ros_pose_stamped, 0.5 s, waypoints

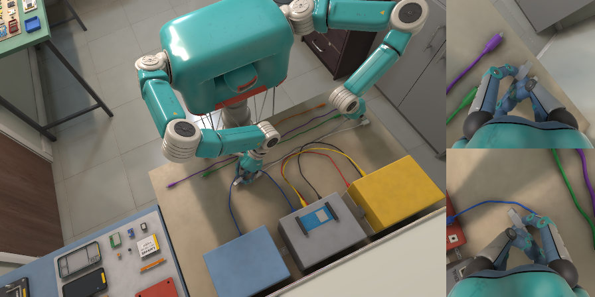R 402 -125 28, 17 -55 -82, -25 78 -57, 0, tips 0 24 80, 12 0 123, 0 -5 97, -12 0 123. L 340 395 28, -6 57 -82, -9 81 58, 0, tips 0 -24 80, 14 0 122, 0 5 97, -9 0 121. Base. Camera 774 -205 1021, -46 6 -89, 36 92 -13
right_pose: {position: {x: 0.4024, y: -0.1254, z: 0.0283}, orientation: {x: -0.147, y: 0.942, z: -0.297, w: 0.045}}
right_gripper: {position: 0.0000}
right_thumb: {thumb_x: 0.0000, thumb_y: 0.0240, thumb_z: 0.0797}
right_index: {index_x: 0.0116, index_y: 0.0000, index_z: 0.1230}
right_middle: {middle_x: 0.0000, middle_y: -0.0050, middle_z: 0.0973}
right_ring: {ring_x: -0.0117, ring_y: 0.0000, ring_z: 0.1230}
left_pose: {position: {x: 0.3398, y: 0.3949, z: 0.0283}, orientation: {x: 0.053, y: -0.952, z: -0.302, w: 0.016}}
left_gripper: {position: 0.0000}
left_thumb: {thumb_x: 0.0000, thumb_y: -0.0240, thumb_z: 0.0796}
left_index: {index_x: 0.0140, index_y: 0.0000, index_z: 0.1225}
left_middle: {middle_x: 0.0000, middle_y: 0.0051, middle_z: 0.0971}
left_ring: {ring_x: -0.0094, ring_y: 0.0000, ring_z: 0.1214}
base: {forward: 0.0000, left: 0.0000, turn_left: 0.000}

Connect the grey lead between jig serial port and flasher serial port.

right_pose: {position: {x: 0.4025, y: -0.1412, z: 0.0473}, orientation: {x: -0.186, y: 0.936, z: -0.295, w: 0.055}}
right_thumb: {thumb_x: 0.0000, thumb_y: 0.0233, thumb_z: 0.0839}
right_index: {index_x: -0.0028, index_y: 0.0000, index_z: 0.1152}
right_middle: {middle_x: 0.0000, middle_y: -0.0120, middle_z: 0.0852}
right_ring: {ring_x: 0.0033, ring_y: 0.0000, ring_z: 0.1145}
left_pose: {position: {x: 0.3290, y: 0.3649, z: 0.0537}, orientation: {x: -0.005, y: -0.953, z: -0.301, w: -0.005}}
left_thumb: {thumb_x: 0.0000, thumb_y: -0.0236, thumb_z: 0.0852}
left_index: {index_x: 0.0002, index_y: 0.0000, index_z: 0.1150}
left_middle: {middle_x: 0.0000, middle_y: 0.0112, middle_z: 0.0857}
left_ring: {ring_x: 0.0044, ring_y: 0.0000, ring_z: 0.1130}
base: {forward: 0.0000, left: 0.0000, turn_left: 0.001}
